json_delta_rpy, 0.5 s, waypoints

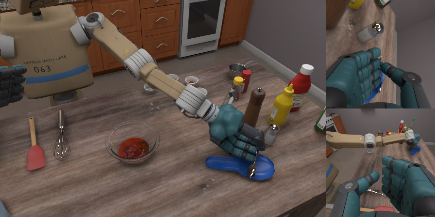R 556 -80 299, -11 89 -44, 99 12 -1, 5, tips 0 -17 180, 43 14 183, 14 14 183, -14 14 183, -43 14 183. L 873 556 68, 53 66 -54, 64 11 76, 0, tips 0 14 180, 43 -10 183, 14 -10 183, -14 -10 183, -43 -10 183. Camera 1220 77 677, -69 30 -66, 40 92 0

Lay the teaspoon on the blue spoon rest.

{"right": {"position": {"x": 0.1, "y": -0.3, "z": -0.1}, "thumb": {"thumb_x": 0.0, "thumb_y": -0.6, "thumb_z": 0.2}, "index": {"index_x": 0.0, "index_y": 0.0, "index_z": 0.1}, "ring": {"ring_x": 0.0, "ring_y": 0.0, "ring_z": 0.1}, "little": {"little_x": 0.0, "little_y": 1.1, "little_z": 0.1}}, "left": {"position": {"x": 4.8, "y": -0.2, "z": 3.8}, "rotation": {"roll": 0.3, "pitch": -0.9, "yaw": -0.8}, "grip": 0.05, "thumb": {"thumb_x": 0.0, "thumb_y": 5.6, "thumb_z": 0.3}, "index": {"index_x": 0.0, "index_y": -5.4, "index_z": 0.2}, "middle": {"middle_x": 0.0, "middle_y": -5.4, "middle_z": 0.2}, "ring": {"ring_x": 0.0, "ring_y": -5.4, "ring_z": 0.2}, "little": {"little_x": 0.0, "little_y": -5.4, "little_z": 0.2}}}
